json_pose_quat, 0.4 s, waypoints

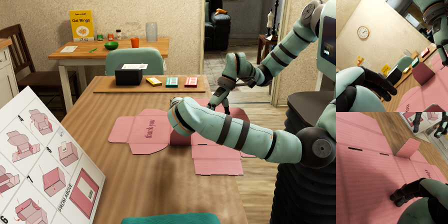R 423 -37 878, -8 1 -100, 83 56 -6, 74, tips 13 -4 105, 18 83 105, 3 82 105. L 564 113 958, 11 -54 -84, -16 82 -55, 45, tips 13 -10 105, 18 -68 105, 3 -68 105. Base. Camera 565 925 1363, 3 -90 -42, -100 -2 -2
{"right": {"position": [0.423, -0.037, 0.878], "rotation": [0.037, -0.470, -0.882, 0.015], "gripper": 0.074, "thumb": [0.013, -0.004, 0.105], "index": [0.018, 0.083, 0.105], "middle": [0.003, 0.082, 0.105]}, "left": {"position": [0.564, 0.113, 0.958], "rotation": [0.029, -0.091, 0.954, -0.283], "gripper": 0.045, "thumb": [0.013, -0.010, 0.105], "index": [0.018, -0.068, 0.105], "middle": [0.003, -0.068, 0.105]}, "base": [0.000, 0.000, 0.000]}

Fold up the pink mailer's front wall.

{"right": {"position": [0.428, -0.037, 0.879], "rotation": [0.042, -0.436, -0.899, 0.022], "gripper": 0.075, "thumb": [0.013, -0.005, 0.105], "middle": [0.003, 0.083, 0.106]}, "left": {"position": [0.490, 0.121, 0.964], "rotation": [0.033, -0.094, 0.951, -0.292], "thumb": [0.013, -0.011, 0.104]}}
